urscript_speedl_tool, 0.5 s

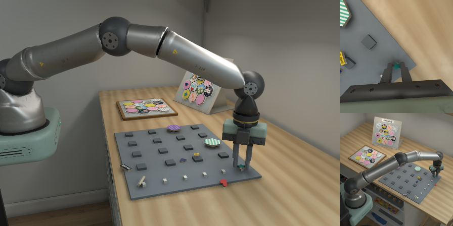R 201 380 685, 0 100 0, 94 0 -34, 21. Camera 1230, 0 32 95, 100 0 0

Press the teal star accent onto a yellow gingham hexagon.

speedl(in_tool([0.085, -0.111, -0.084, 0.00, 0.00, 0.00]), a=5)
rq_move(227)
